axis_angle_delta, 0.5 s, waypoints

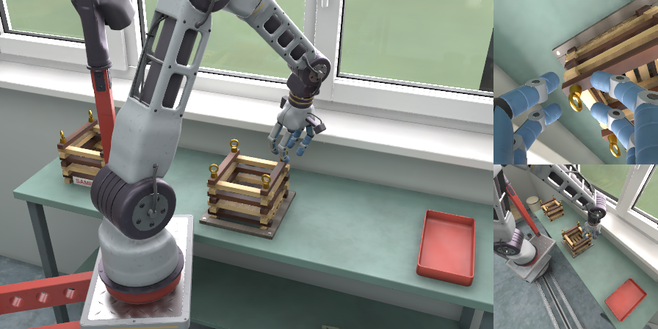R 656 330 884, -13 17 -98, -79 -61 0, 30, tips 19 -23 147, 18 23 147, -18 24 147, -18 -24 147. Base. Camera 484 -894 1584, 5 86 -52, 100 -5 0

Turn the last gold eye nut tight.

position: -2.7 -6.0 9.4; rotation: -0.24 -0.29 0.93 26.6; gripper: 3.0; thumb: 0.0 0.0 0.0; index: 0.0 0.0 0.0; middle: 0.0 0.0 0.0; ring: 0.0 0.0 0.0
base: 0.0 0.0 0.0
